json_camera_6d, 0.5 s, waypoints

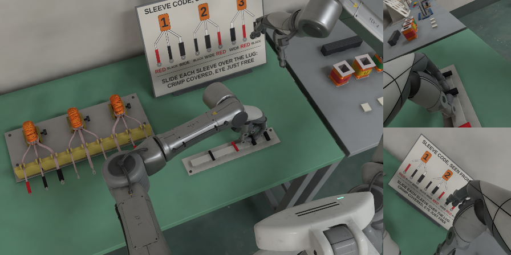R 210 -216 1214, -6 53 85, -49 -76 44, 104, tips 9 -10 133, 25 112 135, 7 113 135, -11 113 131. L 190 37 1394, 5 71 71, -89 35 -29, 0, tips 18 -38 122, 19 -62 124, 7 -47 80, -11 -43 71. Base. Camera 1211, 6 -53 -85
{"right": {"position": [0.210, -0.216, 1.214], "rotation": [-0.872, 0.386, -0.302, -0.486, -0.757, 0.437], "gripper": 0.104, "thumb": [0.009, -0.010, 0.133], "index": [0.025, 0.112, 0.135], "middle": [0.007, 0.113, 0.135], "ring": [-0.011, 0.113, 0.131]}, "left": {"position": [0.190, 0.037, 1.394], "rotation": [0.454, 0.614, -0.646, -0.890, 0.352, -0.291], "gripper": 0.000, "thumb": [0.018, -0.038, 0.122], "index": [0.019, -0.062, 0.124], "middle": [0.007, -0.047, 0.080], "ring": [-0.011, -0.043, 0.071]}, "base": [0.000, 0.000, 0.000]}

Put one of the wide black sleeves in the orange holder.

{"right": {"position": [0.209, -0.217, 1.215], "rotation": [-0.872, 0.385, -0.302, -0.486, -0.756, 0.438], "gripper": 0.104, "thumb": [0.009, -0.010, 0.133], "index": [0.025, 0.112, 0.135], "middle": [0.007, 0.113, 0.135], "ring": [-0.011, 0.113, 0.131]}, "left": {"position": [0.182, 0.030, 1.375], "rotation": [0.454, 0.613, -0.646, -0.890, 0.352, -0.291], "gripper": 0.001, "thumb": [0.018, -0.043, 0.120], "index": [0.019, -0.057, 0.122], "middle": [0.007, -0.047, 0.074], "ring": [-0.011, -0.043, 0.066]}, "base": [0.000, 0.000, 0.000]}
